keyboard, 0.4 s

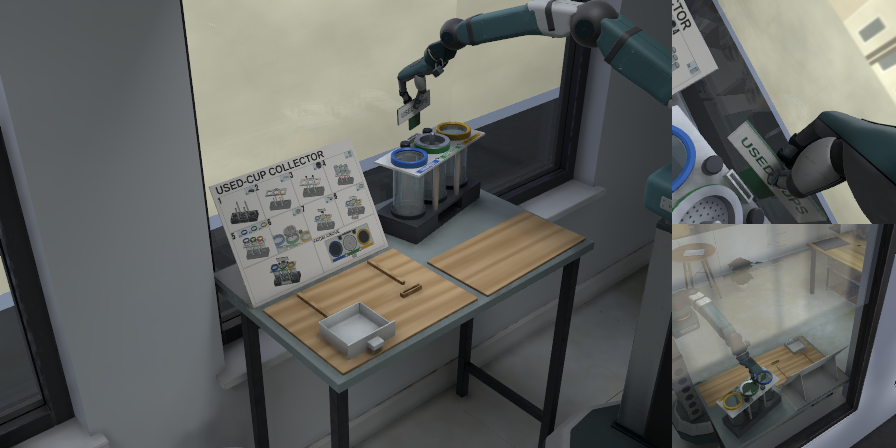R 184 760 1952, 6 99 13, -85 -2 52, 0, tips 15 39 124, 21 54 125, 5 52 126. Base. Camera 1077, -1 50 87, 100 3 0

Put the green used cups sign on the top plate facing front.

> a1 f15
